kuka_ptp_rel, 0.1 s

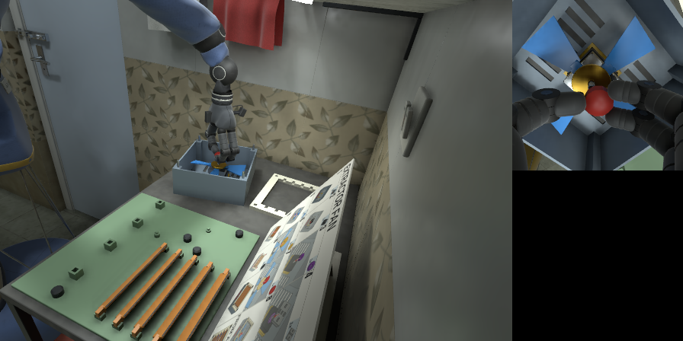R joints -15 134 -4 111 -52 31 -137, 606 -627 97, -1 -1 -100, -13 -99 1, 19, tips 0 -23 157, 15 19 160, -15 19 160. Torso joints 533. Base. Camera 143 -1279 521, 60 62 -50, 76 -65 11

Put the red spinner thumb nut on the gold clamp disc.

PTP_REL {A1 -0.38, A2 0.05, A3 0.32, A4 0.13, A5 0.14, A6 -0.31, A7 -0.78}
GRIP(4.2)
SET_index({index_x 0.0, index_y -1.4, index_z -0.7})
